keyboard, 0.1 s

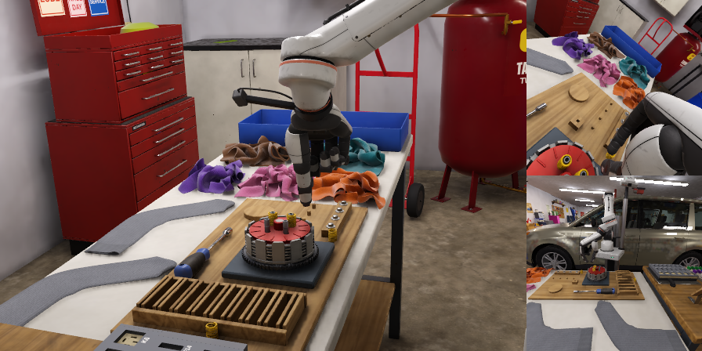R 66 369 1040, -1 100 1, 19 -1 98, 0, tips 21 51 175, 23 82 177, 9 62 104, -14 57 93, -30 55 83. Base. Camera 506, -1 30 95, 100 4 0

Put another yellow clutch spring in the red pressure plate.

> d6 f1 w6 e8 z5 middle 0 0 1
